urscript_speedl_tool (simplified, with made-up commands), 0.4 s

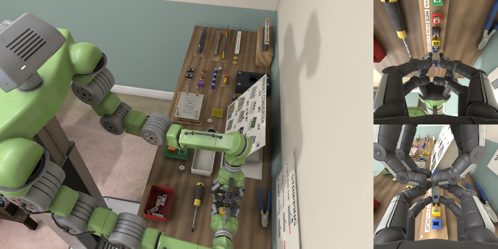R 155 1038 455, 17 36 92, 98 0 -18, 10, tips 19 -13 145, 18 13 146, -18 13 146, -18 -14 146. L 155 1010 456, -6 94 -34, 98 0 -18, 11, tips 18 14 130, 18 -14 128, -18 -19 128, -18 3 128. Base. Camera 1990, 0 78 63, 100 0 0

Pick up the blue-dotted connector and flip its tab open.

right: speedl(in_tool([0.000, 0.000, 0.000, 0.00, 0.00, 0.00]), a=5)
right: rq_move(255)
right: set_thumb([0.000, 0.000, 0.000])
right: set_index([0.000, 0.000, 0.002])
right: set_middle([0.000, 0.000, 0.000])
right: set_ring([0.000, 0.000, 0.000])
left: speedl(in_tool([0.000, 0.000, 0.000, 0.00, 0.00, 0.00]), a=5)
left: rq_move(190)
left: set_thumb([0.000, 0.013, 0.004])
left: set_index([0.000, -0.010, 0.001])
left: set_middle([0.000, -0.006, 0.003])
left: set_ring([0.000, 0.026, 0.005])
set_base([0.000, 0.000, 0.000])
